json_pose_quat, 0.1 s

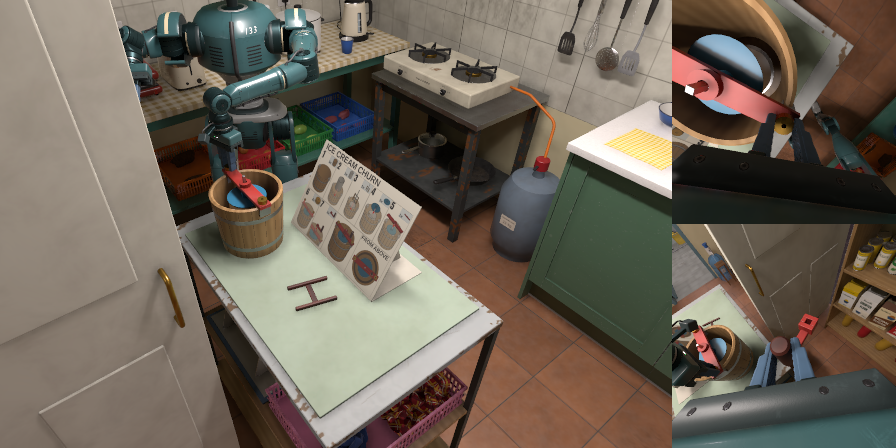R 484 -271 1230, 77 0 -64, 0 -100 0, 21. L 533 -17 1051, 0 0 -100, -68 -73 0, 24. Base. Camera 1768 207 1835, -76 6 -64, 9 100 0
{"right": {"position": [0.484, -0.271, 1.230], "rotation": [0.000, -0.905, -0.001, -0.425], "gripper": 0.021}, "left": {"position": [0.533, -0.017, 1.051], "rotation": [0.001, -0.931, 0.364, 0.000], "gripper": 0.024}, "base": [0.000, 0.000, 0.000]}

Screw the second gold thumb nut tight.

{"right": {"rotation": [0.000, -0.905, -0.001, -0.426], "gripper": 0.001}, "left": {"position": [0.532, -0.016, 1.051], "rotation": [0.001, -0.818, 0.576, -0.001], "gripper": 0.000}}
